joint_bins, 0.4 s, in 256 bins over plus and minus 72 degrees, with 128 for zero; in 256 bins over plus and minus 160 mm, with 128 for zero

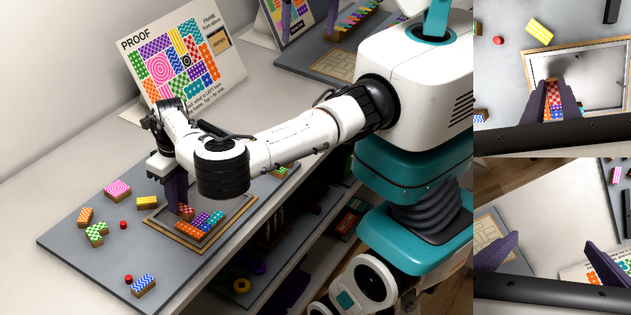R joints 104 20 -84 80 101 -103 76, 498 -82 263, 1 1 -100, 26 97 1, 128. L joints 39 99 -52 115 91 -75 -144, 320 478 72, 0 0 -100, 29 -96 0, 23. Torso joints 371. Base. Camera -518 945 992, 61 -47 -63, -61 -79 0

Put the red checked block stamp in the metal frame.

128 128 128 128 128 128 128 255 125 127 125 128 125 133 129 25 128 128 128 128
